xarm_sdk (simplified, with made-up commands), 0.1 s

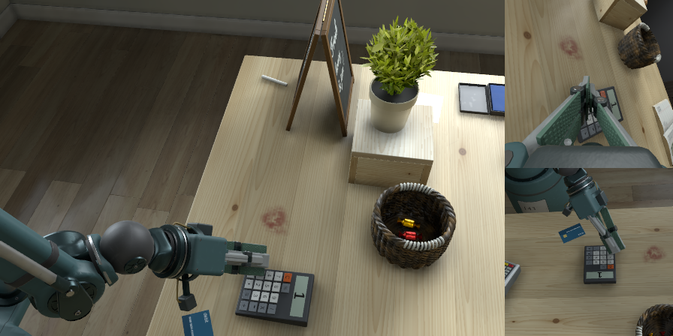R 458 349 47, 57 44 -69, 82 -26 51, 0. Camera 613 -169 952, -18 63 -76, 98 21 -6
arm.set_servo_cartesian([458.3, 348.9, 47.0, 143.5, -30.5, 93.1])
arm.set_gripper_position(0)

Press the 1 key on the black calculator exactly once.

arm.set_servo_cartesian([458.3, 348.9, 52.0, 143.8, -30.5, 92.9])
